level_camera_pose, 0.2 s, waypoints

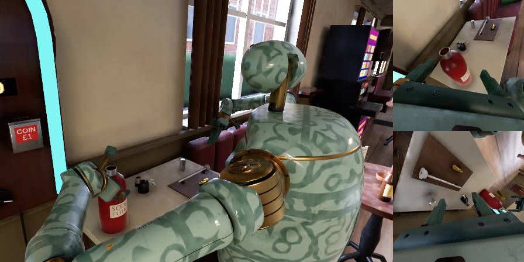R 103 454 1187, -40 78 -48, 23 -42 -88, 62. L -232 406 686, 3 47 88, 81 50 -30, 110. Base. Camera 647, 2 32 95, 100 -6 0
R526613547460578452523458412062 L442602422503547588581550470110 B500500500

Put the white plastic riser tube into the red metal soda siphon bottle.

R525625552453569445554472420062 L438615418504527596594533487110
